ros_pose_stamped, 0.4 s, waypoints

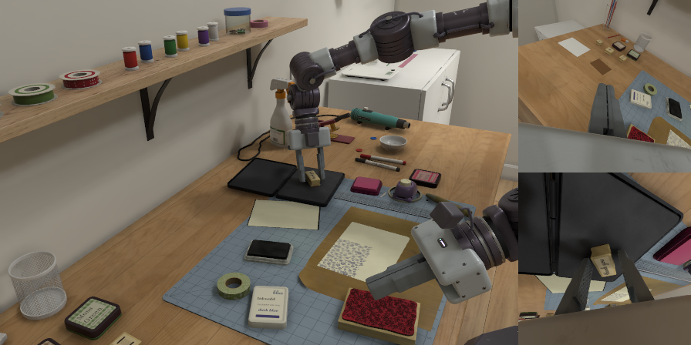R 560 -415 777, 2 37 -93, -100 4 -1, 44. L 731 222 956, 88 -20 -44, -22 -98 0, 0. Camera 973 650 1370, -22 -87 -45, -97 26 -3
right_pose: {position: {x: 0.5598, y: -0.4151, z: 0.7766}, orientation: {x: -0.681, y: 0.707, z: 0.130, w: 0.140}}
right_gripper: {position: 0.0438}
left_pose: {position: {x: 0.7315, y: 0.2220, z: 0.9561}, orientation: {x: 0.843, y: -0.094, z: 0.526, w: 0.059}}
left_gripper: {position: 0.0000}

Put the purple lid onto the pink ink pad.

right_pose: {position: {x: 0.5592, y: -0.4126, z: 0.7762}, orientation: {x: -0.680, y: 0.708, z: 0.130, w: 0.139}}
left_pose: {position: {x: 0.7316, y: 0.2222, z: 0.9559}, orientation: {x: 0.843, y: -0.094, z: 0.526, w: 0.059}}
